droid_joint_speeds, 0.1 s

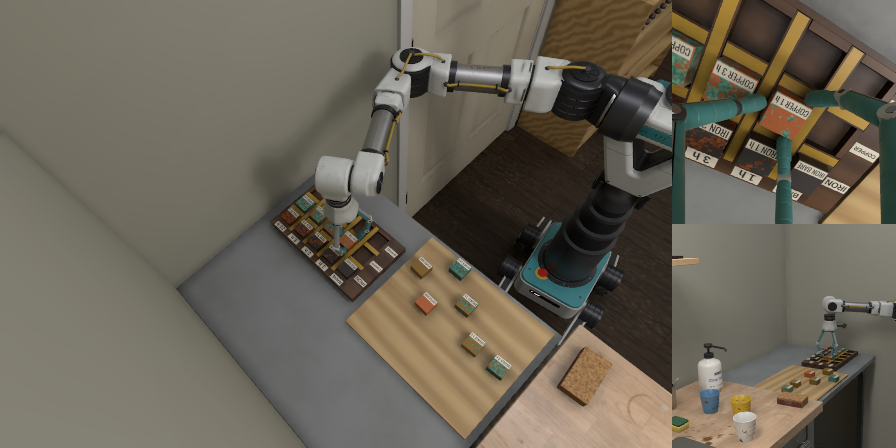R joints 97 72 -87 95 91 -95 -57, 564 -515 38, 0 1 -100, 18 98 1, 45, tips 0 -26 198, 26 15 199, -26 15 199. Torso joints 289. Base. Camera 965 -90 1145, -33 -37 -87, -61 79 -11

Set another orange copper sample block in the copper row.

[0.00, 0.00, 0.00, 0.00, 0.00, 0.00, 0.00, 0.72, 0.000, 0.000, 0.000, 0.000, 0.000, 0.000, 0.000, 0.000, 0.000, 0.000, 0.000, 0.000, 0.00]
